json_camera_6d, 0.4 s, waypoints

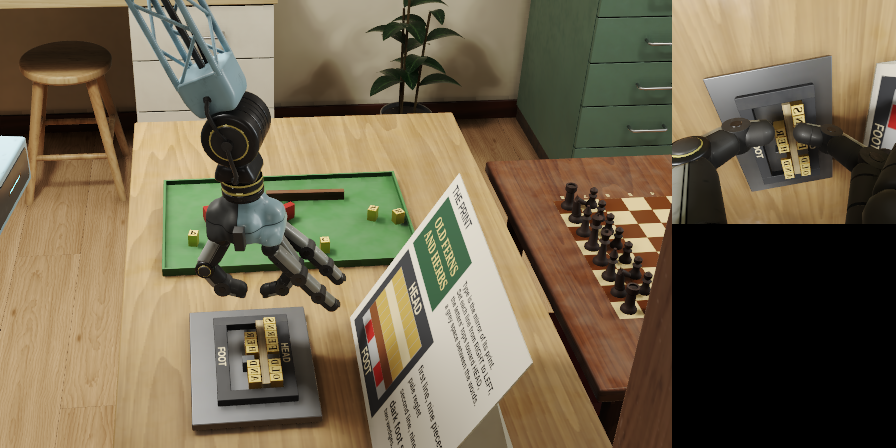R -122 104 1561, 4 84 54, 100 1 -9, 18, tips 0 -22 158, 30 123 158, 0 20 160, -30 119 162. Camera 1030, 3 -84 -55
{"arm": {"position": [-0.122, 0.104, 1.561], "rotation": [0.084, -0.543, 0.836, 0.995, 0.009, -0.095], "gripper": 0.018, "thumb": [0.000, -0.022, 0.158], "index": [0.030, 0.123, 0.158], "middle": [0.000, 0.020, 0.160], "ring": [-0.030, 0.119, 0.162]}}

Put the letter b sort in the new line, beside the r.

{"arm": {"position": [-0.105, 0.067, 1.614], "rotation": [0.466, -0.468, 0.750, 0.884, 0.217, -0.414], "gripper": 0.018, "thumb": [0.000, -0.022, 0.158], "index": [0.030, 0.124, 0.157], "middle": [0.000, 0.020, 0.160], "ring": [-0.030, 0.124, 0.157]}}
